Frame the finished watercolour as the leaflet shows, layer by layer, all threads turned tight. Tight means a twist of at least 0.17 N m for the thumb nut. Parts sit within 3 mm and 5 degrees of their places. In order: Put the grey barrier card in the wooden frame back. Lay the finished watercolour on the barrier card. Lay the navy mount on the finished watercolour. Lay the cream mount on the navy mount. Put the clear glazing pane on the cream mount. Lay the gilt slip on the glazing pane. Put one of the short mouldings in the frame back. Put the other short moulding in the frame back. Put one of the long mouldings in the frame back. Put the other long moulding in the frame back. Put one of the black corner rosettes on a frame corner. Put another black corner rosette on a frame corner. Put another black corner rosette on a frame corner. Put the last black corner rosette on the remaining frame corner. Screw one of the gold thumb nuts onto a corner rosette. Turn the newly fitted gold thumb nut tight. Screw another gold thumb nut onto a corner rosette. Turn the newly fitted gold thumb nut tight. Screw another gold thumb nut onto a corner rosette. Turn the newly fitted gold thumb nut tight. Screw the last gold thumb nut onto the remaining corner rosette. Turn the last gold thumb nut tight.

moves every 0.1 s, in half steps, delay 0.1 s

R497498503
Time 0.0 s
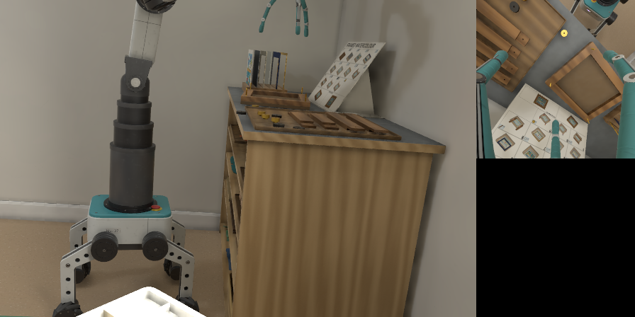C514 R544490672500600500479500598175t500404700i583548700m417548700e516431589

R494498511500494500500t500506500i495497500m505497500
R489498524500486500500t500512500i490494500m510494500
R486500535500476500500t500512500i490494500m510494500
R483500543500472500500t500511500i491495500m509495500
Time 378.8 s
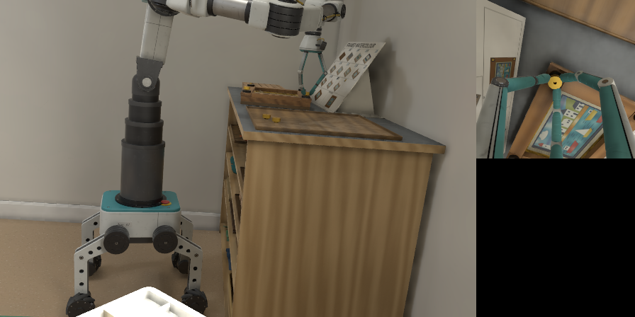C514 R568542687500600500402500518017t500483698i513506698m489509698e531483606

hold
hold
hold
hold
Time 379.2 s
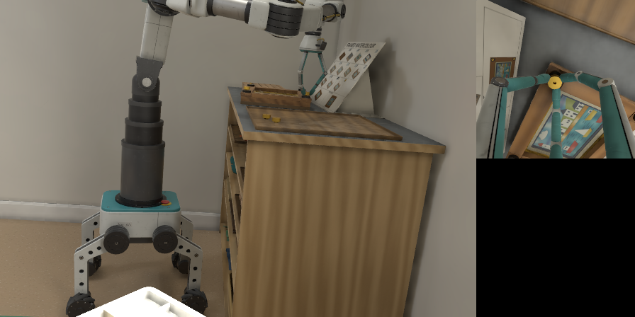C514 R568542687500600501401500516017t500483698i513506698m489508698e531483606

R499496501500502500500t501523491i470490487m519474487
R499496501500510500500
R499496501500518500500
R499496501500526500500t501523492m518472487
R497496503500528500500
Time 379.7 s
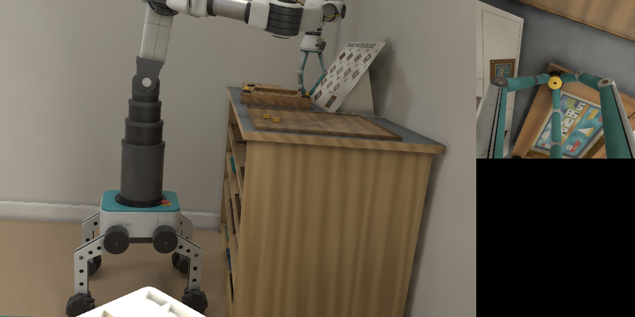C514 R568542687500600501402499522017t500483698i513507698m489508698e531483606

hold
hold
R497496500499504499500
hold
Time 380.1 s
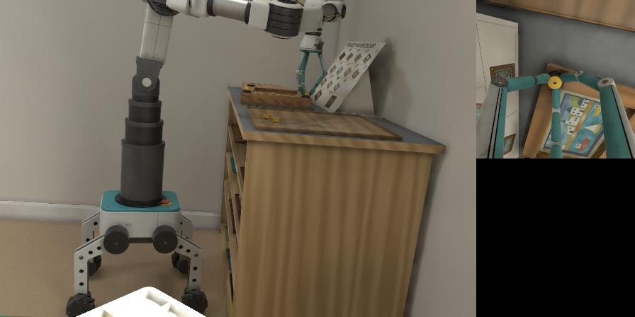C514 R568542687500600501405499531017t500483698i513506698m489508698e531483606

hold
R499498501500502500500t501523492m517471487
Rt500512496i484495494m511488494
Rt500499500i500500501m501500500
Ri501500500m499500500
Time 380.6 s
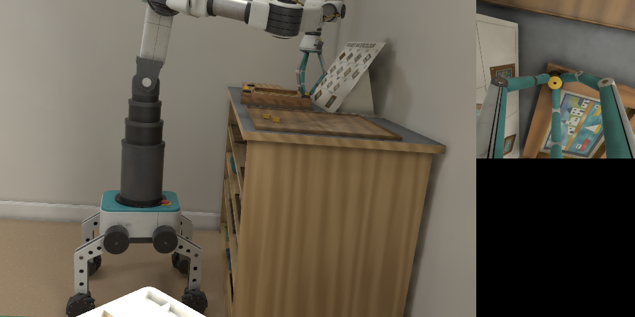C514 R568542687500600500405500531018t500483698i514507698m489508698e531483607

Rt500498500i501501500m498500500
Rt500498500i501501499m498500500
Rt500498500i501502500m497500500
Rt500493500i506505500m491503500
Rt500495501
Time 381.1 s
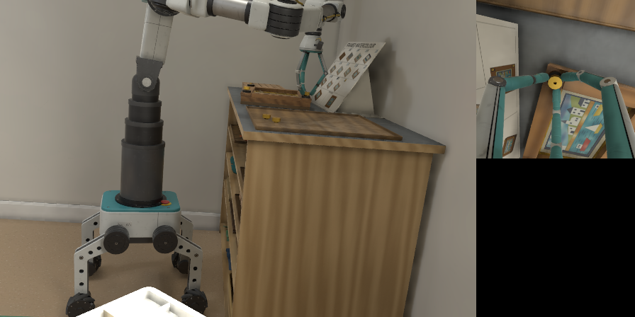C514 R568542687500600500405500532025t500479699i516508699m486510699e531483607

Rt500496501i505504501m493503501
R496496501
R496488501
R497474500i501500500
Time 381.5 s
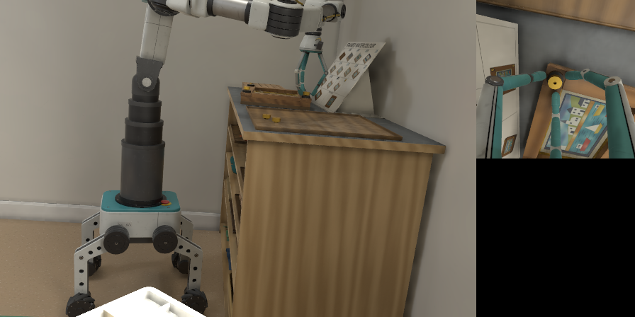C514 R568542687500600500405500532039t500474700i522513700m477514700e531483607

R496464498500498500500
R496464496500496500500
R490472490500490500500
R488480481500486500500
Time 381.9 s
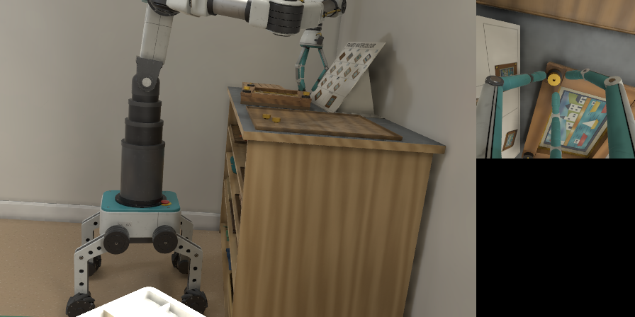C514 R567537686500600501405500531040t500474700i523513700m477514700e531481606

R476488457500468500500
R459492424500444500500
R444496393499424499500
R438496377499414499500
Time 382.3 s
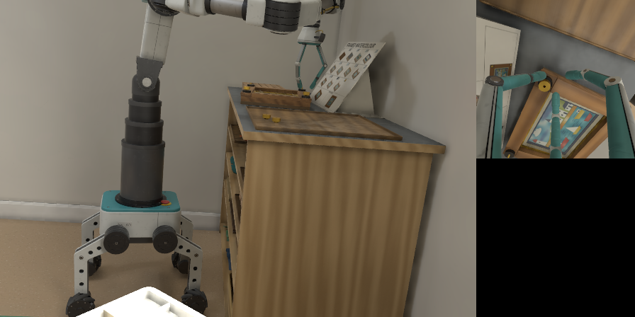C514 R563535678500600501400500510040t500474700i523513700m477514700e529480600

R437498373500410500500
R435498375499410501500
R435498375499410501500
R435496375499410501500
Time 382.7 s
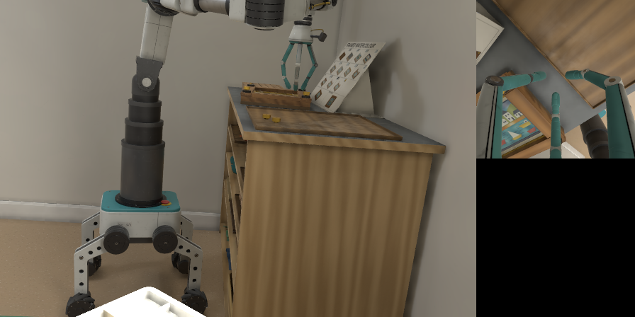C514 R553535656501600501409501459040t500474700i523513700m477514700e516479580

R435496375499408501500
R435498375499408501500
R436496376499408501500
R436496376499410501500
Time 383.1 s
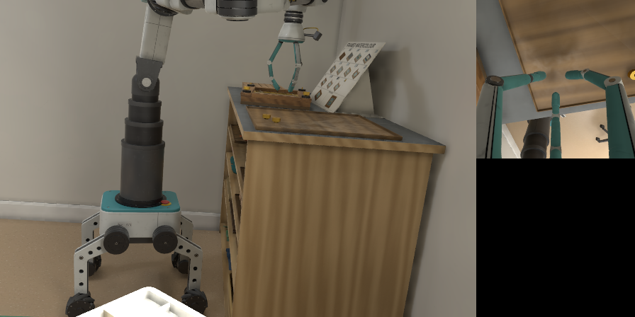C514 R542535635500600500442501419040t500474700i523513700m477514700e497476563

R436498376499410501500
R435500377500410500500
R443508389500418500500
R454518412500434500500
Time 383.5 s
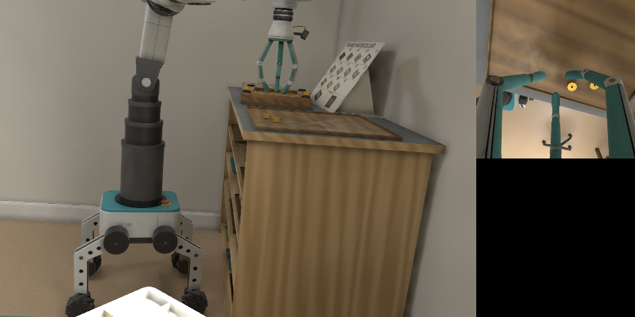C514 R532535614500600500490500400040t500474700i523513700m477514700e473469551

R468534439499454501500
R480548464499472501500e458492493
R488550481499484501500
R493538493
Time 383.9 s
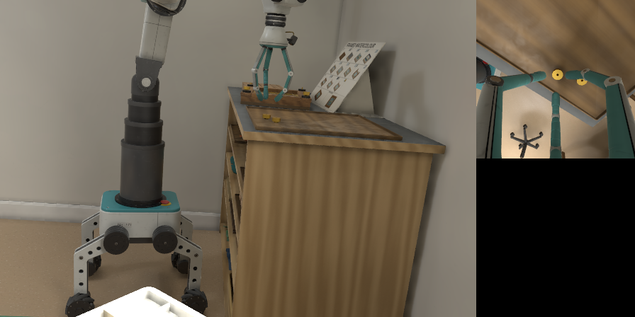C514 R526543603500600500518500402040t500474700i523513700m477514700e457465547

R496524498
hold
hold
hold
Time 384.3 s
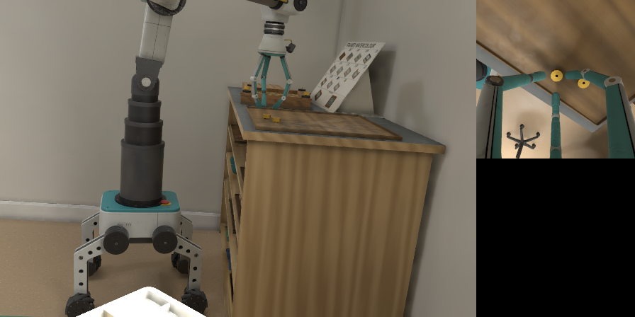C514 R526546602500600500519500402040t500474700i523513700m477514700e457465547

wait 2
R501506501500498497500
R504518502
R503530503
R501536501
R500532503
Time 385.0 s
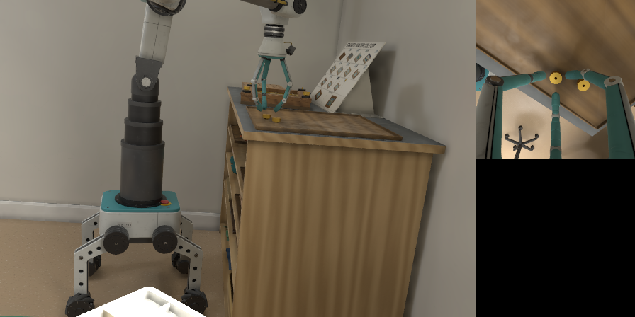C514 R527549602501600500520500402040t500474700i523513700m477514700e457465547

R499522501
hold
R499502501500500500500
hold
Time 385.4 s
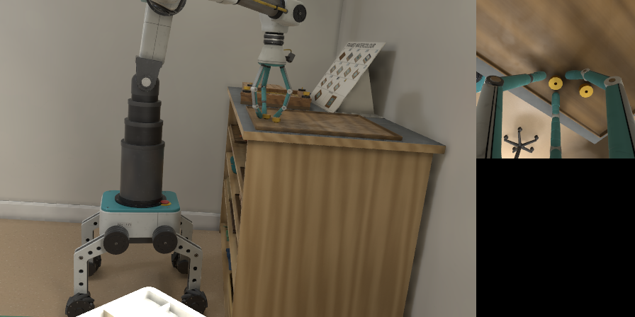C514 R527554602501600500520500402040t500474700i523513700m477514700e458465547

hold
Rt500503500i497499500m503498500
Rt500505500i495498500m505497500
Rt500505500
Rt500505500i496497500m505497500
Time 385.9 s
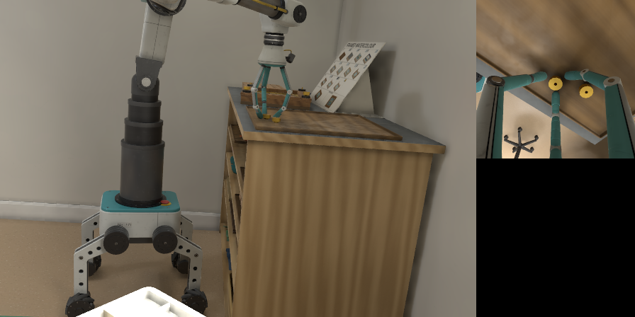C514 R527554602501600500520500402034t500477700i521512700m480512700e458465547

Rt500505500i496497500m505497500
Rt500505500i496497500
Rt500505500i496498500m505497500
Rt500501500i495498500m500499500
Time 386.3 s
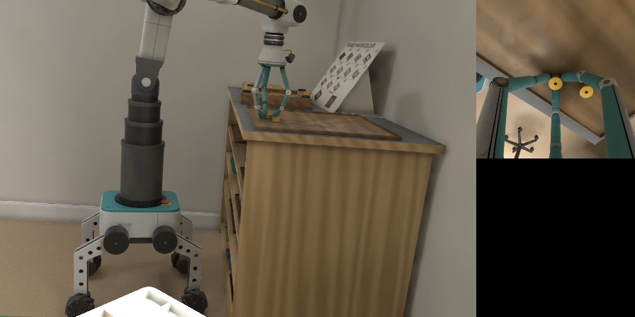C514 R527554602501600500520500402022t500483700i516509700m485509700e458465547

Rt500505498i494497498m507496497
Rt500510496i488493495m513492494
R496494501t500515494i483490492m519489492
R497480503t500514495
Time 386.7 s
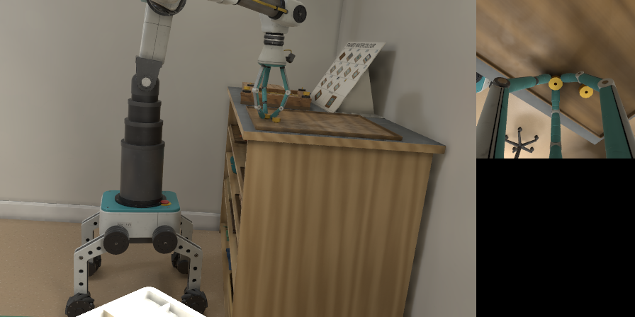C514 R527554602501600500520500402019t500485699i514508699m486509699e458465547

R497462503i484490493
R500434503i485489493
R498416504500498500500
R501416510500496500500
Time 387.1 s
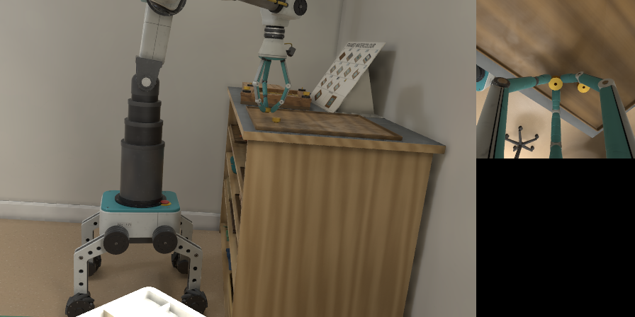C514 R527547602501600500520500402018t500485699i513508699m487509699e457465547

R502432523500492500500
R508454541500486500500
R516470561500478500500
R525484589499468501500
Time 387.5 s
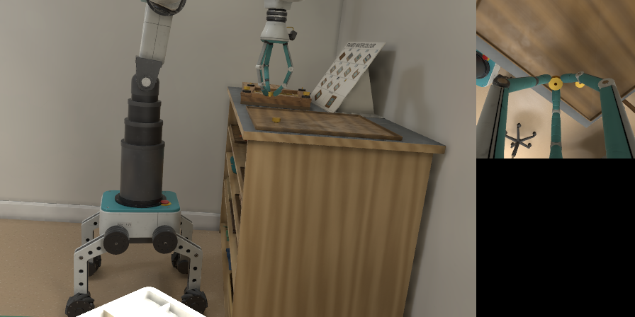C514 R528536606501600500525500403018t500485699i514508699m487509699e459465548

R533492614499458501500
R538496632500452500500t500513496m516488493
R538498637500450500500
R538496637500450500500e633534570
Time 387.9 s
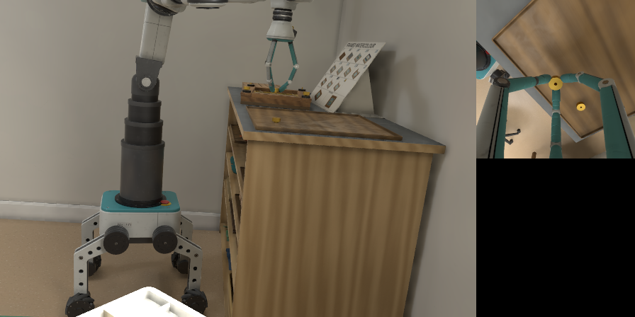C514 R534535625500600500547500412018t500485699i513508699m487509699e478471553

R538498637500450500500
R540496637500450500500
R539498636501450499500
R538496637500450497500
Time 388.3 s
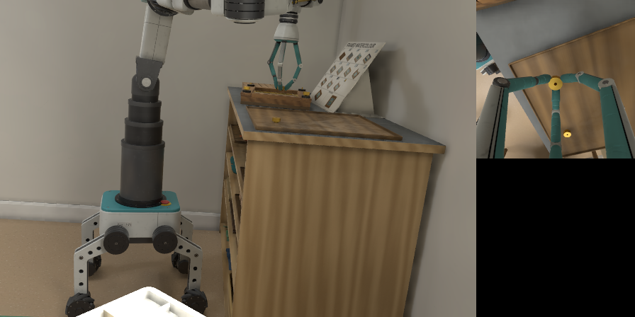C514 R541535647500600500571500429018t500485699i513508699m487508699e502477566

R536498636500448497500
R538496637500448497500
R539498636501450499500e579504615
R538496637501450499500
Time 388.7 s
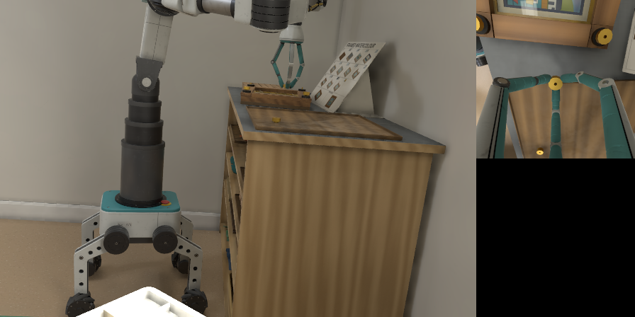C514 R548535670500600500589500453018t500485699i513508699m487508699e520480585

R538498637500450500500
R538496637501450499500
R538498634501450499500
R538496634501450499500
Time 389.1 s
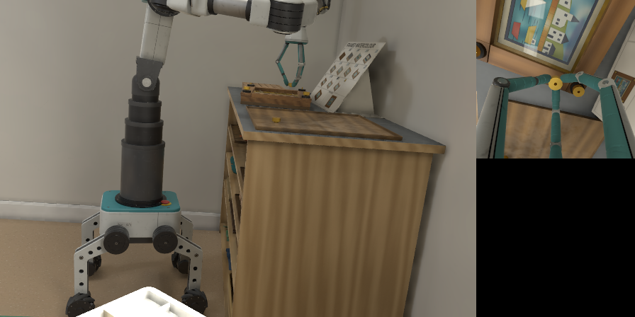C514 R555535693500600500598500481018t500485699i513508699m487508699e532480607

R538496634500450497500
R538498637500450497500
R538498637500450497500i485488494m516487493
R539496636501450499500
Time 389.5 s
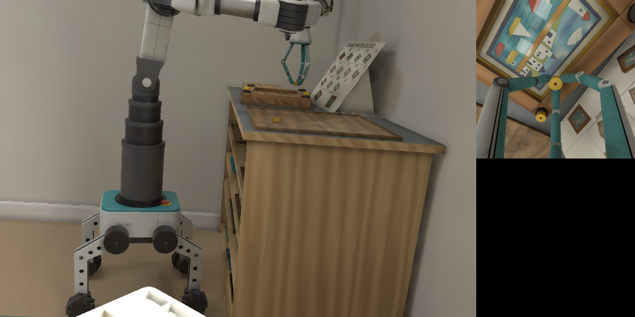C514 R562535716500600500599500510018t500485699i513508699m487508699e538478629

R539496636501450499500
R538498634501450499500
R538496634500450497500
R532498623500454497500
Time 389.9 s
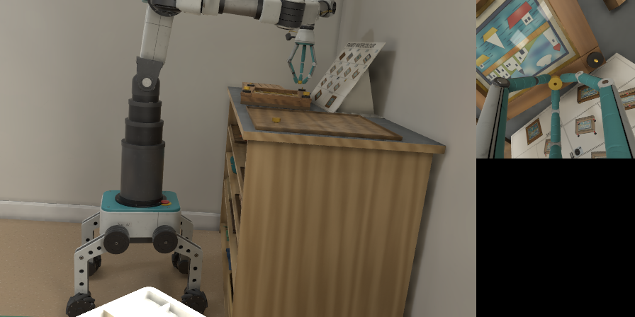C514 R569535738499600500592501539018t500484699i514507699m486508699e539475653

R529498604502460496500
R519502570503472497500
R511504539
R504508516501494499500
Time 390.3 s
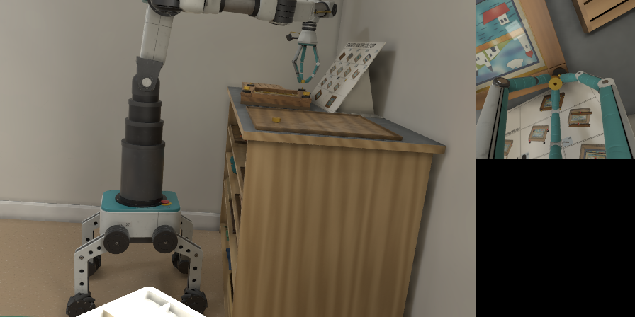C514 R574536755500600500582500558018t500484699i514507699m486508699e534471674

R500508506
R498510504
R497508503
R497506503
